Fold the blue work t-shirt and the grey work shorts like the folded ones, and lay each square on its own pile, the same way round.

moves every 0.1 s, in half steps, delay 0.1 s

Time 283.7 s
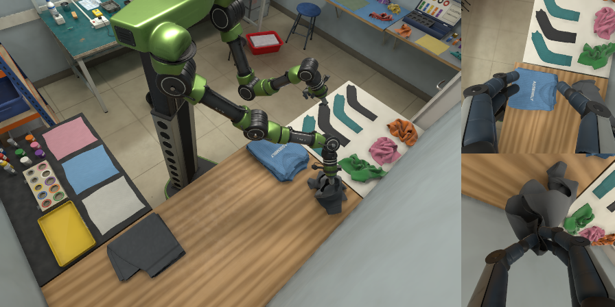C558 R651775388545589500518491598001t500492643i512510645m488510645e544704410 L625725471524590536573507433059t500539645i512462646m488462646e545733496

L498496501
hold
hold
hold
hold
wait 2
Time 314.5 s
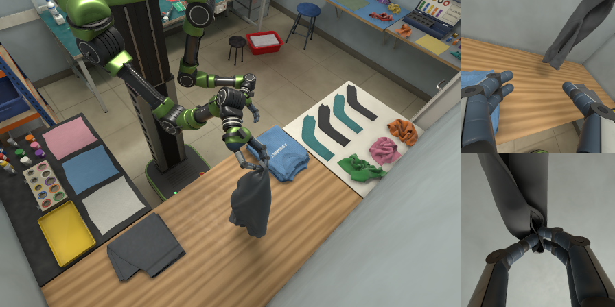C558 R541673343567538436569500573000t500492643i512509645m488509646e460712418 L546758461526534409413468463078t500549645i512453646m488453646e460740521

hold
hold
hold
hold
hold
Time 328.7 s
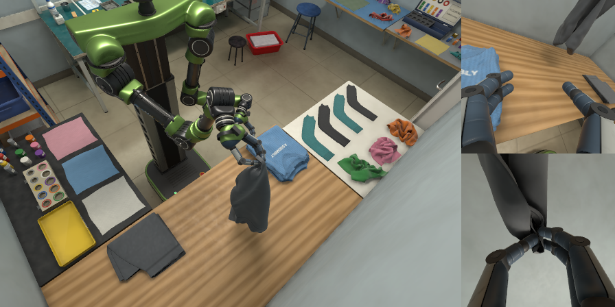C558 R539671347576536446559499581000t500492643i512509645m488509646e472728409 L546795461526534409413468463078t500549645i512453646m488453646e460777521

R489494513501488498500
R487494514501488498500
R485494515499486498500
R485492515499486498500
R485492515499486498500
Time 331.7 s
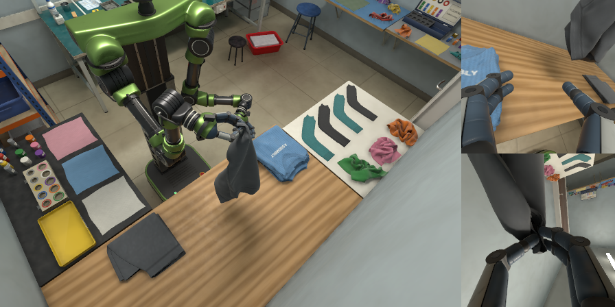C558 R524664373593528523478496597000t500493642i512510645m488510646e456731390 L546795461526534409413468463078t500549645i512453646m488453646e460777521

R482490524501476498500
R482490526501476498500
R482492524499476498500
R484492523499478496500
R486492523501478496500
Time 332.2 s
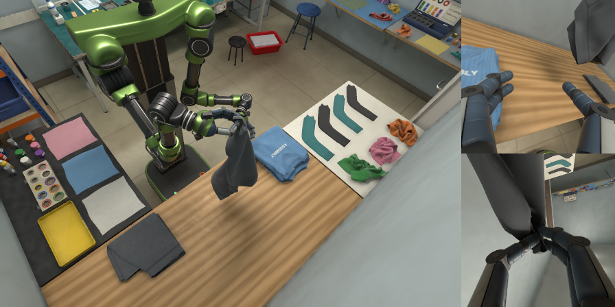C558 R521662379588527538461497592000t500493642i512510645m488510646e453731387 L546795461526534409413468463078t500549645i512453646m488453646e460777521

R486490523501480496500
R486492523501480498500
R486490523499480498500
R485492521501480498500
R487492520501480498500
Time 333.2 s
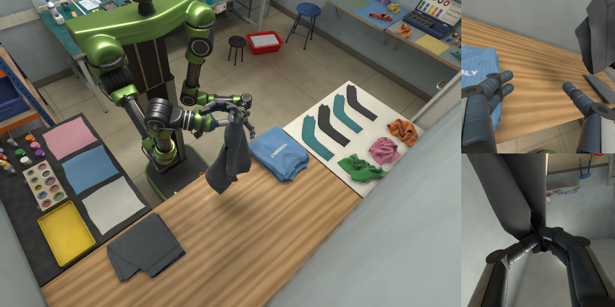C558 R516659387575523561437498578000t500493642i512510645m488510646e449729383 L546795461526534409413468463078t500549645i512453646m488453646e460777521

R490494515501484498500
R490492515501486498500
R490492515499488498500
R490492515499488498500
R492494515499488498500i500484493
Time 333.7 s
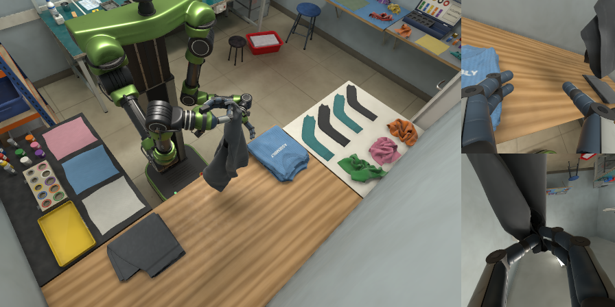C558 R514659391569522569429498571000t500493642i512510645m488510646e449729382 L546795461526534409413468463078t500549645i512453646m488453646e460777521

R491494513501488498500
R491496513501490498500
R491496511499490498500
R495496510
R495496505
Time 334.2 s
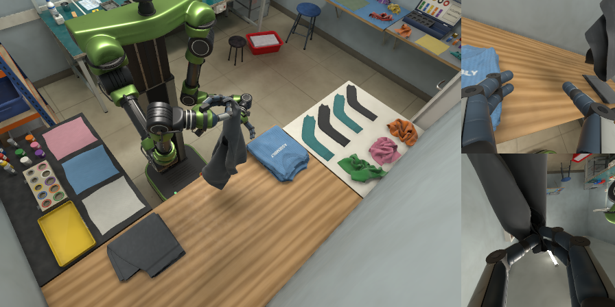C558 R513658393563522574424499565000t500494642i512510646m488510646e449728382 L546795461526534409413468463078t500549645i512453646m488453646e460777521

hold
hold
hold
hold
R497498505502496499500
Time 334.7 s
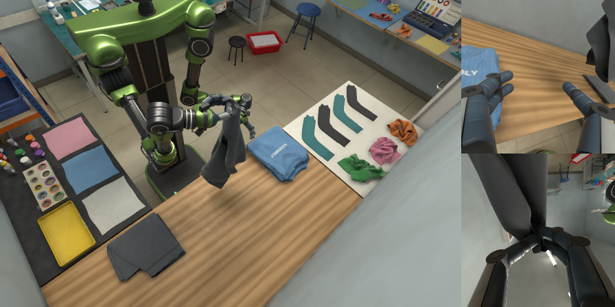C558 R512658393563522575423500564000t500494642i512510646m488510646e449728382 L546795461526534409413468463078t500549645i512453646m488453646e460777521

R494496508502494499500
R495496510500492500500
R493494510499492498500
R495496510499494498500
R495496510499494498500
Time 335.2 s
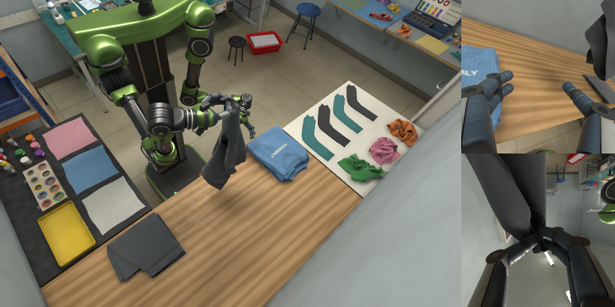C558 R512657395559521578421500561000t500494642i512510646m488510646e449728382 L546795461526534409413468463078t500549645i512453646m488453646e460777521

R494496508500494500500
R494496508
R495496505500496500500
R495496505499496498500
R495496505
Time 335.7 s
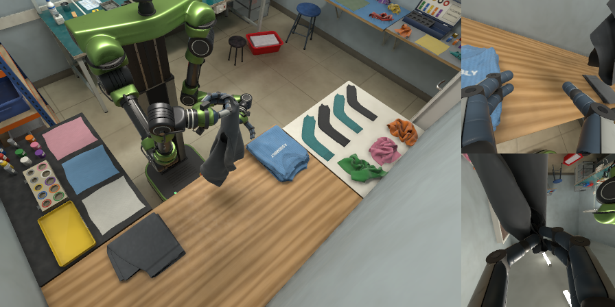C558 R511657396557521580419500558000t500494642i512510646m488510646e449727382 L546795461526534409413468463078t500549645i512453646m488453646e460777521

hold
hold
R497498503502498499500
hold
R499498502
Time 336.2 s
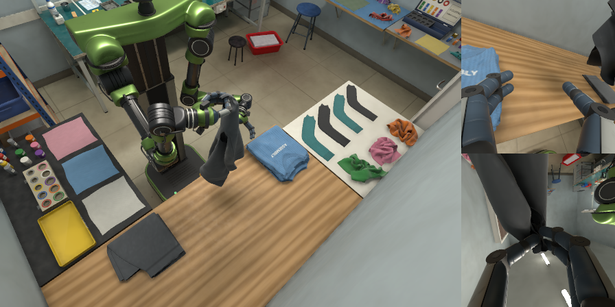C558 R511657396556521580418500557000t500494642i512510646m488510646e449727382 L546795461526534409413468463078t500549645i512453646m488453646e460777521

hold
hold
hold
hold
hold
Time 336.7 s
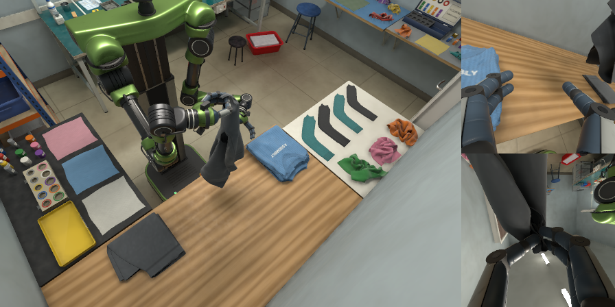C558 R511657396555521581418500557000t500494642i512510646m488510646e449727382 L546795461526534409413468463078t500549645i512453646m488453646e460777521

hold
hold
hold
hold
hold
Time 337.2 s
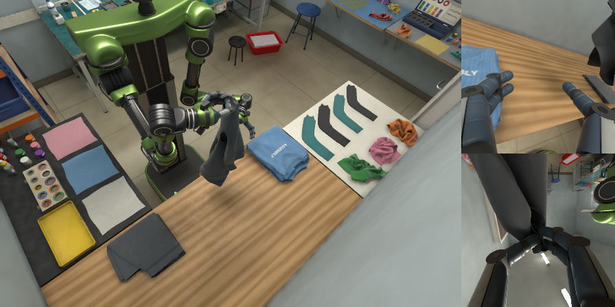C558 R511657396555521581418500557000t500494642i512510646m488510646e449727382 L546795461526534409413468463078t500549645i512453646m488453646e460777521

hold
hold
hold
hold
hold
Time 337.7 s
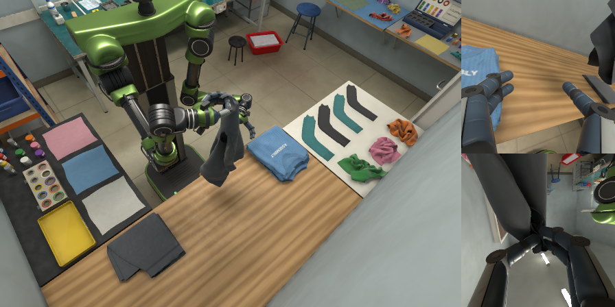C558 R511657396555521581418500557000t500494642i512510646m488510646e449727382 L546795461526534409413468463078t500549645i512453646m488453646e460777521

hold
hold
hold
hold
hold
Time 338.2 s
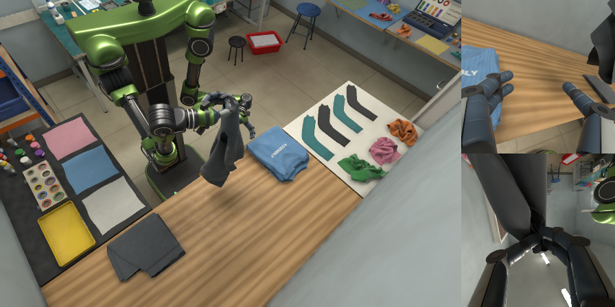C558 R511657396555521581418500557000t500494642i512510646m488510646e449727382 L546795461526534409413468463078t500549645i512453646m488453646e460777521

hold
hold
hold
hold
hold
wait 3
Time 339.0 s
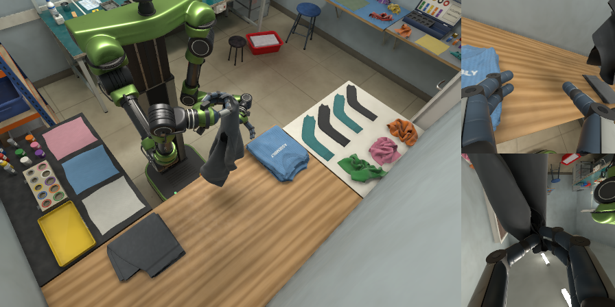C558 R511657396555521581418500557000t500494642i512511646m488510646e449727382 L546795461526534409413468463078t500549645i512453646m488453646e460777521

hold
hold
hold
hold
hold
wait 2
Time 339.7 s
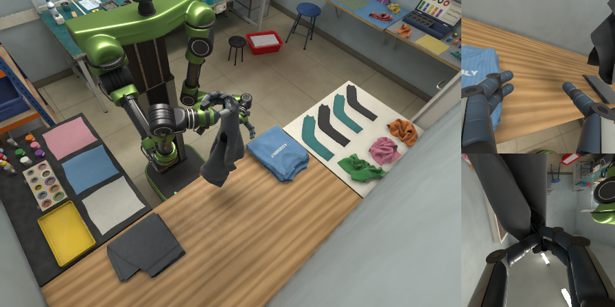C558 R511657396555521581418500557000t500494642i512511646m488510646e449727382 L546795461526534409413468463078t500549645i512453646m488453646e460777521

hold
hold
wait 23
L498498501
R497496503 L498496501499500502500
L496496499
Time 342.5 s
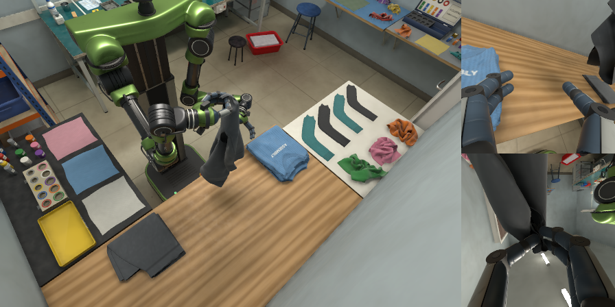C558 R511657396555521581418500557000t500494642i512511646m488510646e449727382 L546795461526534409413468463078t500549645i512453646m488453646e460777521

R496496501 L496496499497500505500
R496496501 L495496497497500505500
L495494497495500505500t500501500i500499500m500499500
R496496501 L495494497496500507500
R496496501 L493494496496500507500
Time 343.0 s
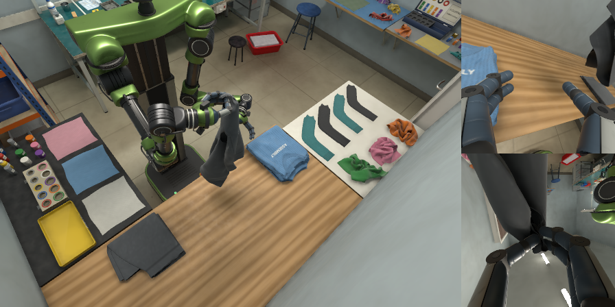C558 R511657396555521581418500557000t500494642i512511646m488510646e449727382 L545795460525533409414464464078t500549645i512453646m488453646e460777521

R494494500 L493494496496500509500
L490492495496500509500i500499500
R494494500 L491492496495502510500
R496494501 L490492495495502510500
R496492501 L490490495493502512500
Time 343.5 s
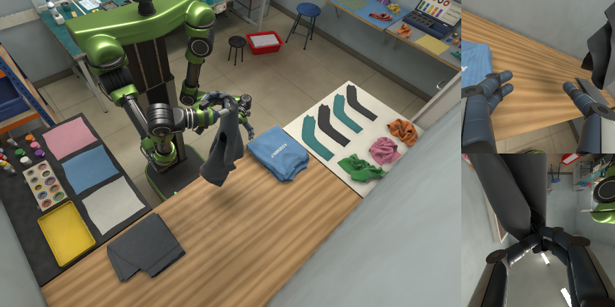C558 R510656396555521581418500557000t500494642i512511646m488510646e449727381 L544793459522532408416458465080t500549645i512452646m488452646e460777522

R496492501 L490490493493500512500t500501500m500499500
R494492500 L488490493492500515500
R494494500 L488490493492502515500t500501500i500499500m500498500
R493494498 L486488494492502517500
R494492500 L486488494492502517500t500501500
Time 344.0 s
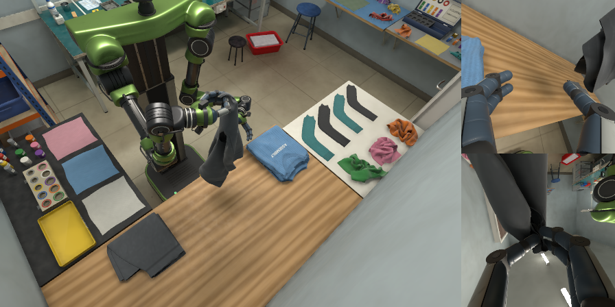C558 R510655395555521581418500557000t500494642i512511646m488510646e449726380 L541791457518530406421448468081t500550645i512451646m488451646e459777522

R494492500 L485488492493502519500i500499500
R494492500 L485486492491504519500t500501500
R493492498 L485486492491504521500
R493490498 L483486490491506521500t500501500i500499500
R493490498 L483486490492506523500
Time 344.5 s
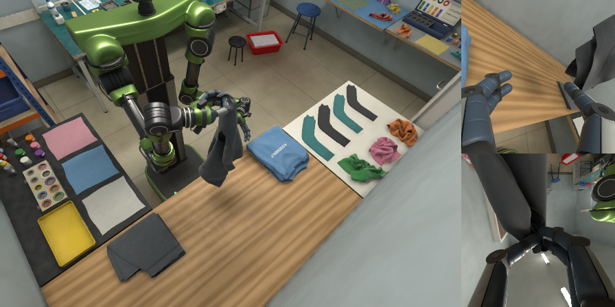C558 R509654395555521581418500557000t500494642i512511646m488510646e448725379 L538789455512527404428436473083t500551645i512451646m488450646e459777523

R493490498 L481486491490506524500t500501500i500498500m500498500
R493490498 L481484493491506526500i500499500
R491488498 L481484491491508527500t500501500i500499500
R491488498 L481486491492508529500
R491490498 L481486491492510529500t500501500i500499500
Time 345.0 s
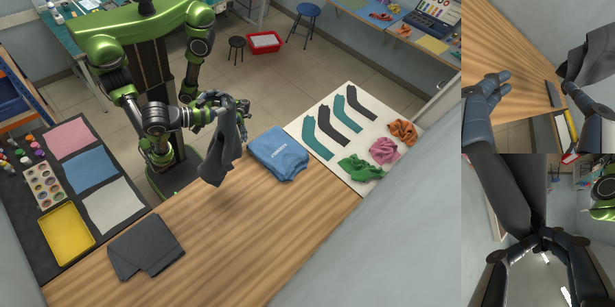C558 R508652394555521581418500557000t500494642i512511646m488510646e448723378 L535786453503522403441422480085t500552645i512449646m488449646e459777524

R493490498 L481488491492510529500
R493490498 L481486491492512529500t500501500i500499500m500499500
R493488498 L481488491494512531500i500499500
R493488498 L481488491494512531500t500501500i500498500
R493488498 L481490491494514531500t500501500m500499500
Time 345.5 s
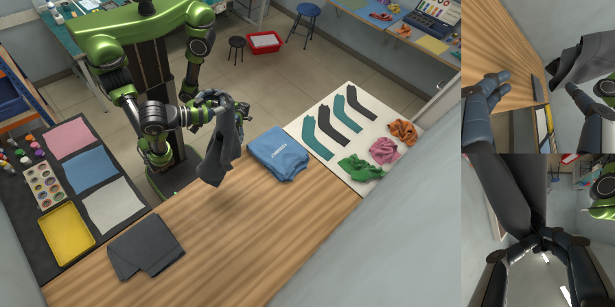C558 R507650393555521581418500557000t500494642i512511646m488510646e447721377 L530783451491517402458410489087t500553646i512448646m488448646e459777525

R491490496 L481490491494514531500t500501500m500498500
R491490496 L483492490497516532500t500501500
R491490496 L483494490499516532500t500501500i500499500
R493488498 L482494488499516532500t500501500
R493488498 L484494488499518532500t500501500i500499500
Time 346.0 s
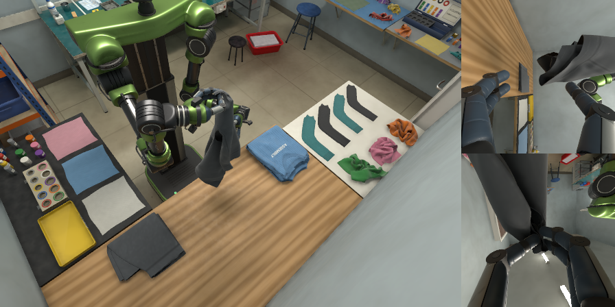C558 R505648391555521581418500557000t500494642i512511646m488510646e447720376 L526781448477511403480402494090t500554646i512447646m488447646e461777526

R493488498 L484496488501518531500
R491490498 L486498487501520533500t500501500i500499500m500499500
R491490498 L486500487503520532500
R491490498 L485500485504520534500t500501500i500499500m500498500
R493488498 L485500485505522532500t500501500i500499500
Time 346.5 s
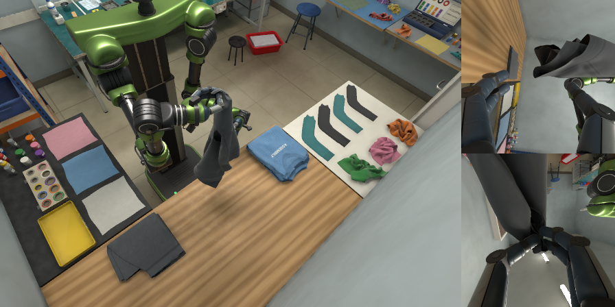C558 R504646390555521581418500557000t500494642i512511646m488510646e446718374 L523781445462504408503400495091t500555646i512446647m488446646e464778527

R493490498 L485502484505522534500t500501500i500499500
R493490498 L487502483507524533500t500501500i500499500
R493490498 L486504481507524533500t500501500i500498500
R493488498 L488502479509524533500t500501500
R491488498 L486504479509524533500t500501500m500499501
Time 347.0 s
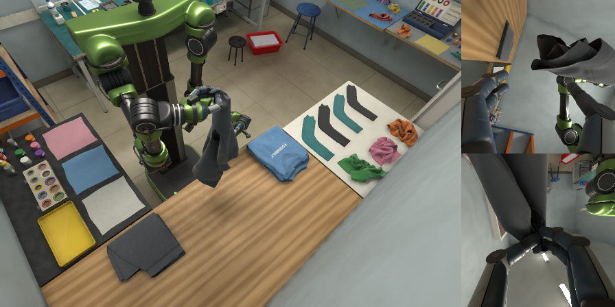C558 R503645389555521581418500557000t500494642i512511646m488510646e445716373 L520781442446497416526404487094t500556646i512445647m488445646e469779526

R491488498 L488502479509524533500
R491488496 L488504479511524532500t500501500i500499500m500499500
R493490498 L489504476512526534500
R493490498 L488502474514526534500t500501500i500499500m500499500
R493490498 L488502472514526534500t500501500
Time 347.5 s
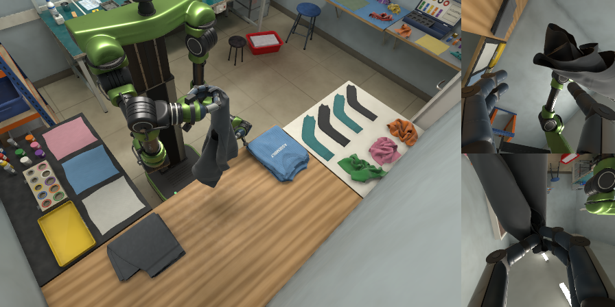C558 R502643388555521581418500557000t500494642i512511646m488510646e444714372 L517782437433488426545415473096t500557646i512443647m488444647e474779525

R493490498 L488502472513526532500t500501500i500499500m500499500
R491490498 L490502472513524530500t500501500
R491490498 L490502474513524530500t500501500i500499500m500499500
R491490498 L490500474515522529500
R494490500 L490500474514522527500t500501500i500499500
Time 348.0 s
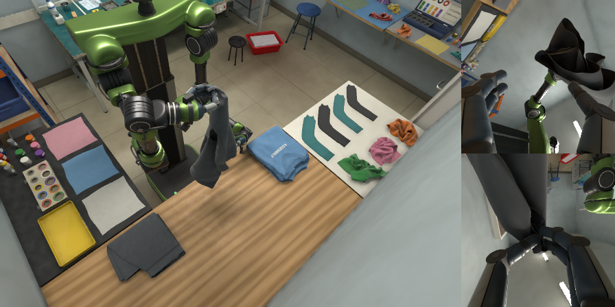C558 R501641387555521581418500557000t500494642i512511646m488510646e444713371 L514782431424478439557431455098t500558646i512443647m488442647e480780521

R494490500 L490500474513520525500
R494490500 L490500474511520524500i500499500
R494492500 L491500476513518523500
R494492500 L493498475512518521500
R496492499 L493498475512516521500
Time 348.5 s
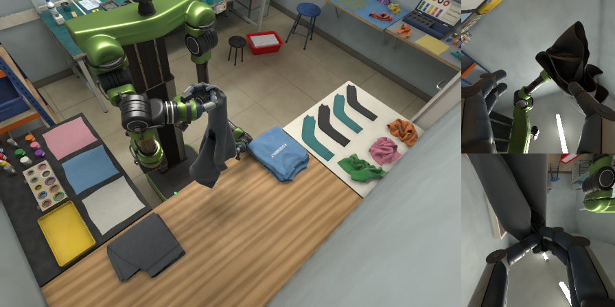C558 R500639386555521581418500557000t500494642i512511646m488510646e443711370 L512782425421468448560447440100t500559646i512442647m488442647e485780518

R496492499 L493498475510516520500t500501500i500499500m500499500
R496492499 L491500477510514520500
R494492502 L492500479511514518500
R494492502 L493498481511514516500
L495498481510512514500t500501500m500499500
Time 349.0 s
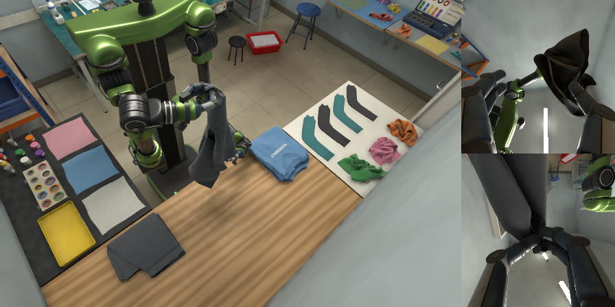C558 R499638386555520581418500557000t500494642i512511646m488510646e442710369 L511782420420460455559462429101t500560646i512441647m488441647e488779514

R496494501 L493498483508510514500
L494498485508510512500
R496496501 L495498491
hold
L498498501501500502500
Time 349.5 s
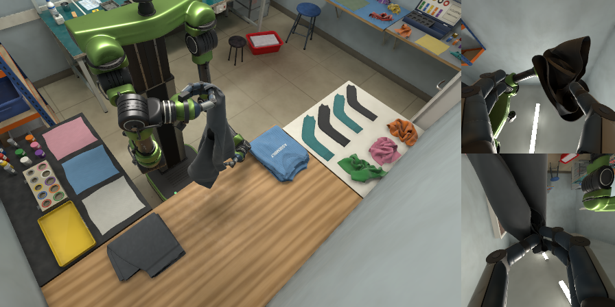C558 R498638385555521581418500557000t500494642i512511646m488510646e442709369 L510782416421455459556472422102t500561646i512441647m488441647e490779512

hold
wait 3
R499498504
L501500502
hold
R499498504
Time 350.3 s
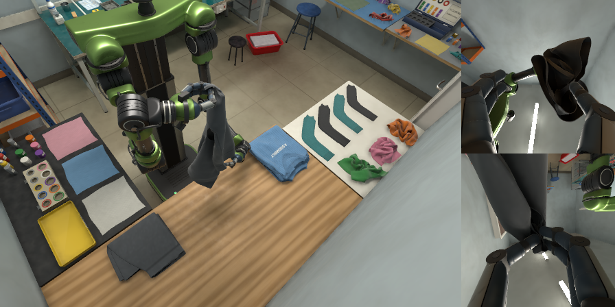C558 R498638385555520581418500557000t500494642i512511646m488510646e442709369 L510782416421454459557473422102t500561646i512441647m488441647e489779512

hold
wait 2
R499496502 L498498499501504504500
L496498493504506505500
R497494503 L495498489505508509500
L495498489507506509500i500499500
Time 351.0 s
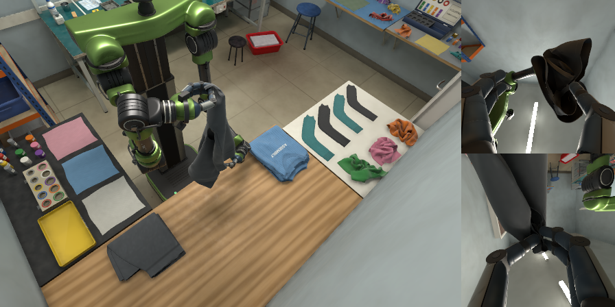C558 R498637385555521581418500557000t500494642i512511646m488510646e442709369 L510782415421453460555475420102t500561646i512441647m488441647e490779511

R496496501 L498498492504506507500
R496496501 L498498494504504505500
L496498495504504505500
hold
L497498497
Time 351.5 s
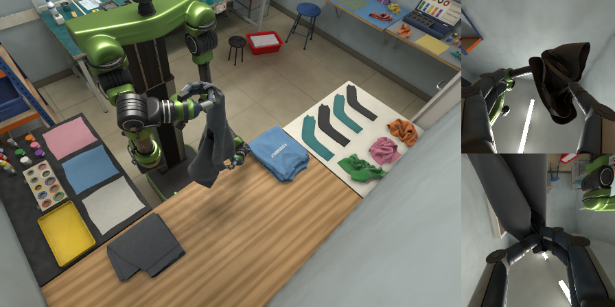C558 R498637385555521581418500557000t500494642i512511646m488510646e442709369 L509782413422451461553481418103t500561646i512440647m488441647e491779509

L498498501501502502500
hold
hold
hold
hold
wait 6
